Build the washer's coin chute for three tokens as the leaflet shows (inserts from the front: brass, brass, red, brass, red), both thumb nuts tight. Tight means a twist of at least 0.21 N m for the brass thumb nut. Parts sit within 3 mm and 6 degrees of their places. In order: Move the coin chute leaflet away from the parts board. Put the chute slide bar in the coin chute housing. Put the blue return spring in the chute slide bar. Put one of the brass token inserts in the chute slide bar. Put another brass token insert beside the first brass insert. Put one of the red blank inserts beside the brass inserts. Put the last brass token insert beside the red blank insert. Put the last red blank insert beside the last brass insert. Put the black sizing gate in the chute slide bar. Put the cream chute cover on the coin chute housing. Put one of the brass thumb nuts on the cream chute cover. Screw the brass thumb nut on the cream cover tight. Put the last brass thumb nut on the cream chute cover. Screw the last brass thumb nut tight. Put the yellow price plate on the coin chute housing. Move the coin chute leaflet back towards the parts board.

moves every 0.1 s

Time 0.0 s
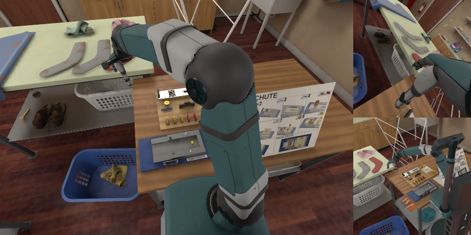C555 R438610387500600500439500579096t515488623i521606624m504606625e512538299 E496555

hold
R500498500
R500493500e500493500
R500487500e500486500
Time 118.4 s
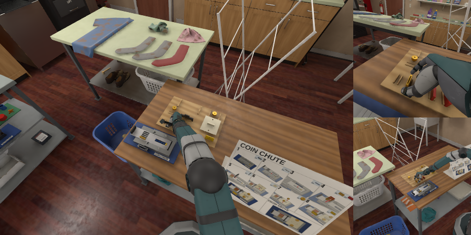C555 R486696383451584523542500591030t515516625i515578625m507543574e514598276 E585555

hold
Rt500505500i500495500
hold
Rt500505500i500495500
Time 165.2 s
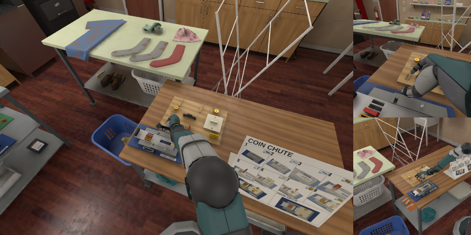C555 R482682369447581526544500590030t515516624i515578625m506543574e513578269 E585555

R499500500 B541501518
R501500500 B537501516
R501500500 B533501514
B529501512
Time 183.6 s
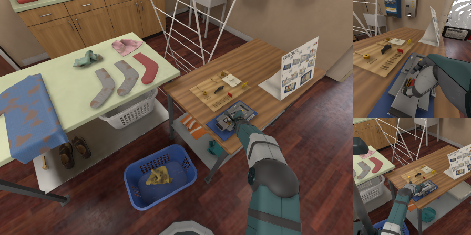C555 R573687385465582545579501561029t516516624i515577625m506544574e552593273 E585555

R484479496500497499500
R470486493500495499500
R457494490499494500500
R451499489499493500500
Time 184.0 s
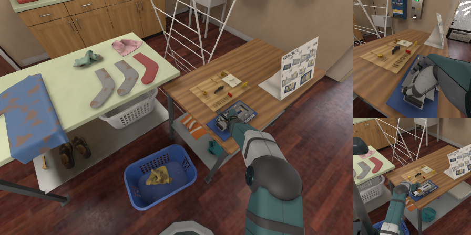C555 R559682382463583542575500567029t516516624i515577625m506544574e547585272 E585555

R449500488499492499500
R448500488499492499500
R448499489499492500500
R448500489499491499500
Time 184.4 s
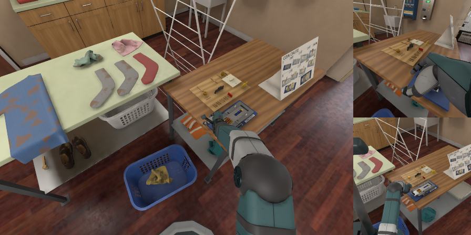C555 R538682377459584536566500575029t516516624i515577625m506544574e538579271 E585555

R448500488499491499500t500499500i500501500
R448499488499491500500
R448499488499491500500
R448500489500491499500
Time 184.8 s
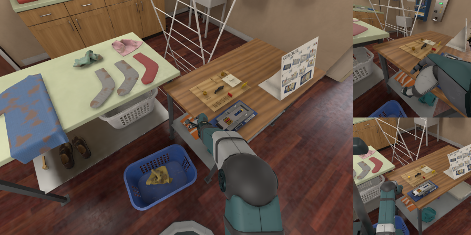C555 R517682371456585530556500583030t516516624i515578625m506544574e529575270 E585555

R448500489500491500500
R448499488499491500500
R450500488499491499500
R459500490499493499500
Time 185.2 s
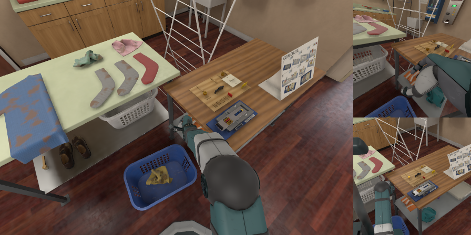C555 R497682367454585524545500589030t516516624i515578625m506544574e520574269 E585555

R469500493500495500500
R482499496500497500500
hold
hold
hold
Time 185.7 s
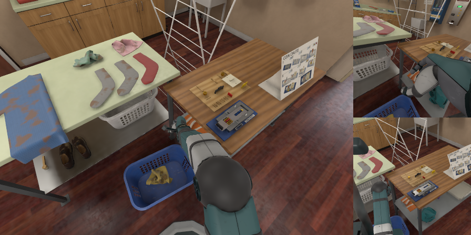C555 R491682365453585522542500591030t516516624i515578625m506544574e517574268 E585555

hold
R500500500 B500500501
R501500500 B502500502
B505500503
B509500505
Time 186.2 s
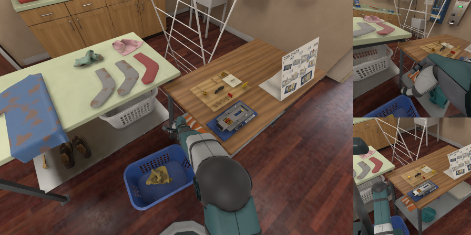C555 R491682365453586522542500591030t516516624i515578625m506544574e517574268 E585555

B513500507
B518500509
B522500510
B525500512
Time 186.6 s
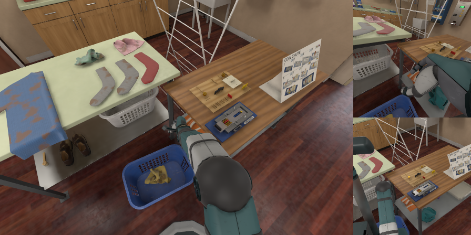C555 R491682365453585522542500591030t516516624i515578625m506544574e516574268 E585555

B529500514
B533501517
B537501519
B540501519
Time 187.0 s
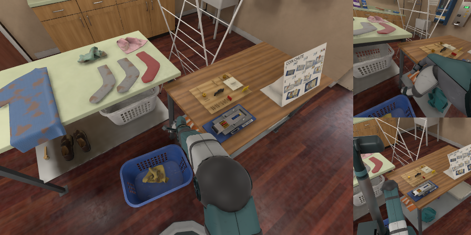C555 R491682365453586522542500591030t516516624i515578625m506544574e515574268 E585555

B543501520
R499500500 B546501523
B550501524
B553501525
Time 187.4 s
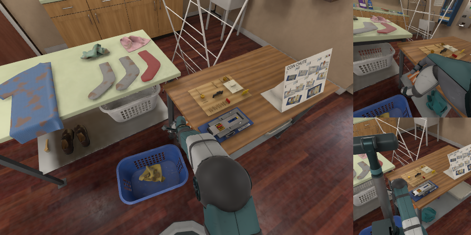C555 R491682366453585522542500591030t516516624i515578625m506544574e515574268 E585555

B556501528
B559502529
B562502531
B564502531
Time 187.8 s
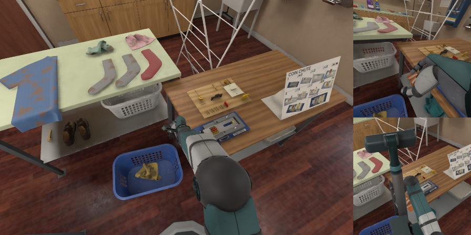C555 R491682366453585522542500591030t516516624i515578625m506544574e514574268 E585555

B566502532
B568502533
B570502534
B572502535
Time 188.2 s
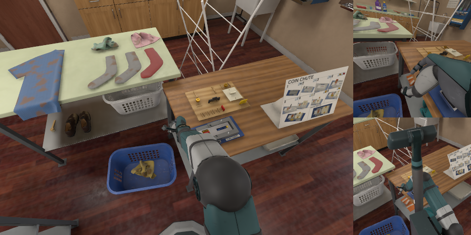C555 R491682366453585522542500591030t516516624i515578625m506544574e514574268 E585555

B574503537
B575503537
R499500499 B576503537
B578503536
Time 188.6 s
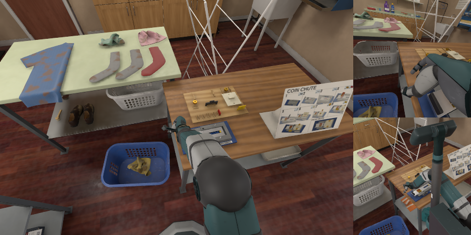C555 R491682365453585522542500591030t516516624i515578625m506544574e514574268 E585555

B578503537
B579503538
B579503539
B580503539
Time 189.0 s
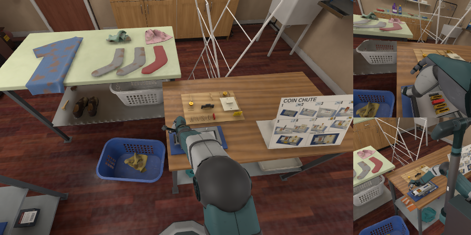C555 R491682365453585522542500591030t516516624i515578625m506544574e514574268 E585555

B580503538
B580503538
B579503538
B578503538
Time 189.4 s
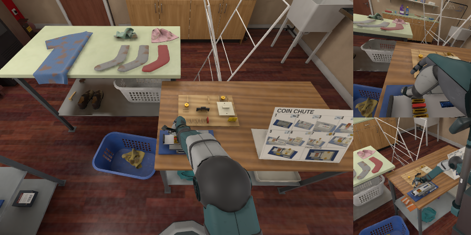C555 R491682365453585522542500591030t516516624i515578625m506544574e513574268 E585555

B577503538
B576503537
B575503536
B574503535
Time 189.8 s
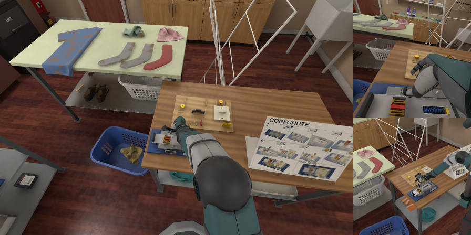C555 R491682365453585522542500591030t516516624i515578625m506544574e514574268 E585555

B572503535
B570502533
B568502532
B567502532
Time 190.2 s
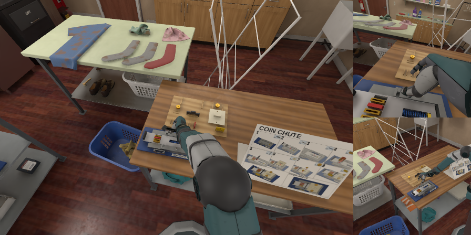C555 R491682365453585522542500591030t516516624i515578625m506544574e514574268 E585555

B564502532
B562502530
B559502529
B556502527
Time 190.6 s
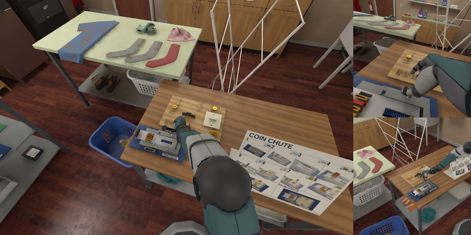C555 R491682365453585522542500591030t516516624i515578625m506544574e514574268 E585555

R500500500 B553502525
B551501523
B547501521
B544501520
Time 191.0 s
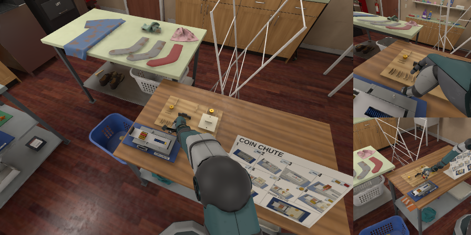C555 R491682365453585522542500591030t516516624i515578625m506544574e515574268 E585555

B541501519
R501499500 B537501517
B533501515
R500500500 B530501513
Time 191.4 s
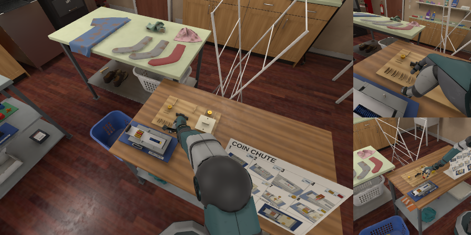C555 R491682365453585522542500591030t516516624i515578625m506544574e515574268 E585555

B526500510
B522500508
B518500507
B514500508
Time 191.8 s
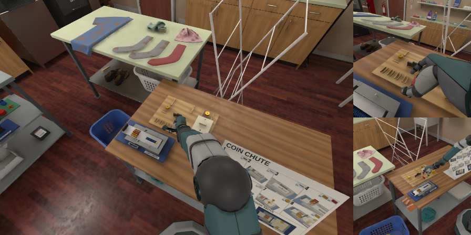C555 R491682365453585522542500591030t516516624i515578625m506544574e516574268 E585555

B510500506
B506500505
hold
hold
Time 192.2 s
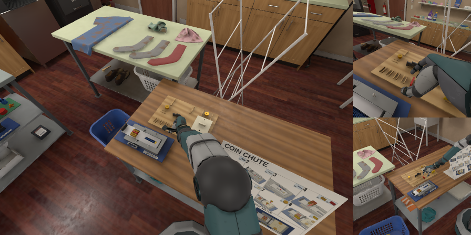C555 R491682365453585522542500591030t516516624i515578625m506544574e517574268 E585555

R501501501 B500500500
R507508508500502500500
R513516515500503501500
R514523517500503501500
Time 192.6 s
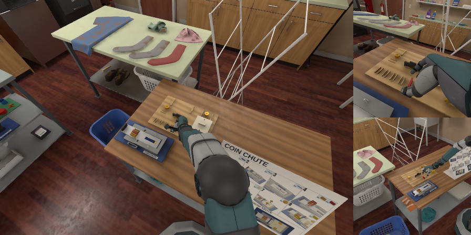C555 R494687370453585523544500590030t516516624i515578625m506544574e518578270 E585555

R512525515501503501500
R508523509
R504518503
R502509500
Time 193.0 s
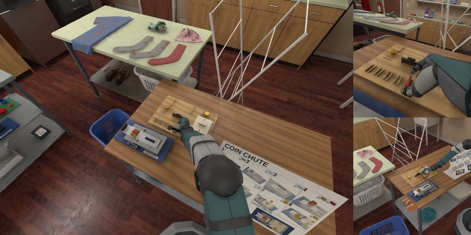C555 R497695373453585524546500589030t516516624i515578625m506544574e519587274 E585555

hold
R501500500
hold
Rt500505500i500495500
hold
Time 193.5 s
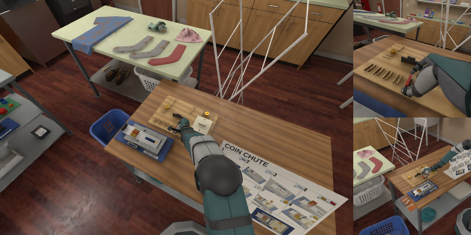C555 R497696373453585525546500589027t516518624i515575625m506544574e519588274 E585555

Rt500505500i500495500
Rt499504500i500495500
Rt499504500i500495500
Rt500504500i500495500
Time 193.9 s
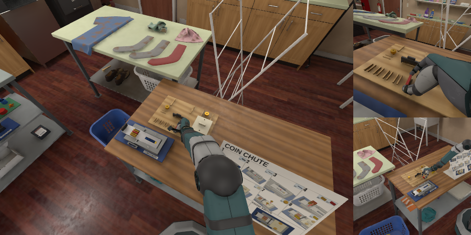C555 R497696373453585525546500589020t515522625i515570626m506544574e519588274 E585555

Rt500501500i500498500
Rt501506498i501493498m500500499
Rt501512497i502487497m500500497
Rt501516496i502485496
Rm500500497
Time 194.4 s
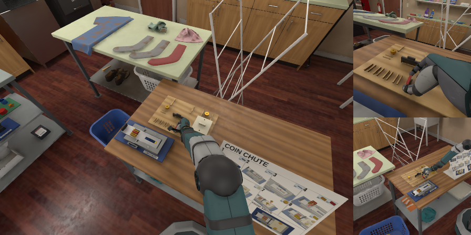C555 R497696373453585525546500589018t515523624i516568625m507544572e519588274 E585555

Rt501516497i501485496m500500497
Rm500500497
Ri502485496m500500497
hold
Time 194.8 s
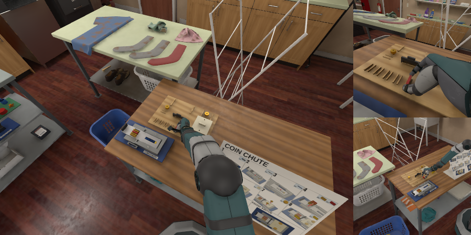C555 R497696373453585525546500589018t515523624i515568625m507544568e519588274 E585555

Rm500500497
hold
Rm500500497
R500498500
R500492500
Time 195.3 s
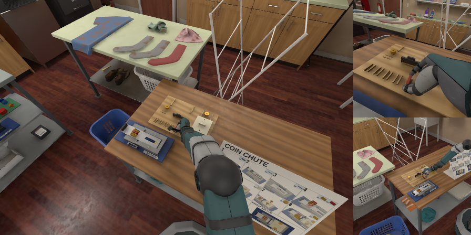C555 R497696373453585525546500589018t515523624i516569625m507544564e519588274 E585555

R500485500m500501498
R500478499
R502472500
R510468504500502500500
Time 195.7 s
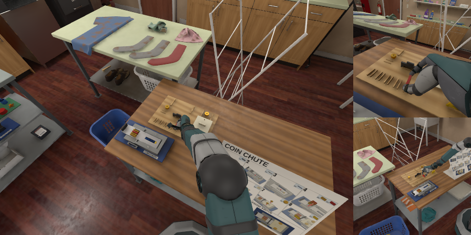C555 R497687373453585525546500589018t515523624i516569625m507545563e519581272 E585555

R520469508500503500500
R531480513500505500500
R537492516500506500500
R535500515499505500500
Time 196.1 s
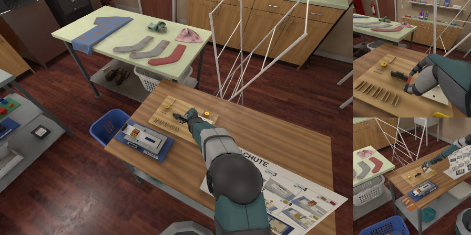C555 R509679378455585528552500585018t515523624i516569625m507545562e524578271 E585555

R526500511500504500500
R515500505
hold
hold
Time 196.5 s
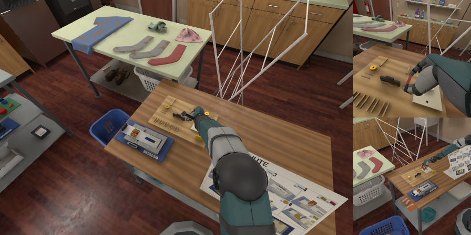C555 R516679381456585529555500583018t515523624i516569625m507545562e527580272 E585555

R501499500500500500500
R500499500
B498500499
B495500497
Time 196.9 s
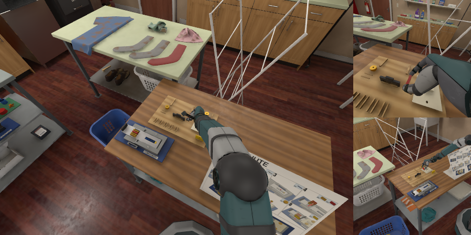C555 R516679381456585529555500583018t515523624i516569625m507545562e527580272 E585555

B491500496
B487500494
B483500492
B479500490
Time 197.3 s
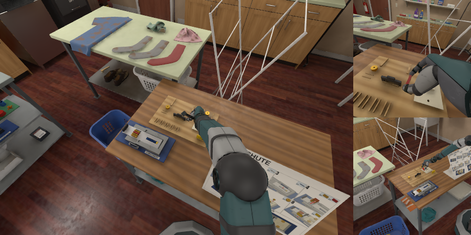C555 R516679381456585529555500583018t515523624i516569625m507545562e527580272 E585555

B475500488
B471500486
B468500485
B465501483
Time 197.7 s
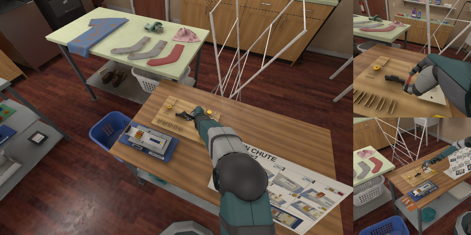C555 R516679381456585529555500583018t515523624i516569625m507545562e527580272 E585555

B461501481
Rt502516496 B457501480
R500500500 B454501480
B451501477
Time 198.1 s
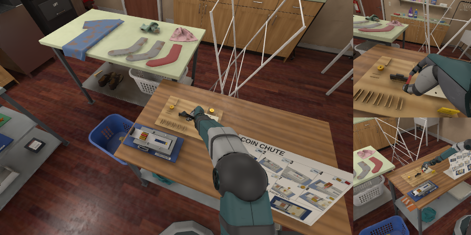C555 R516679381456585529555500583018t515524624i516569625m507545562e528580272 E585555

B448501475
B445501473
B443501472
B440502471
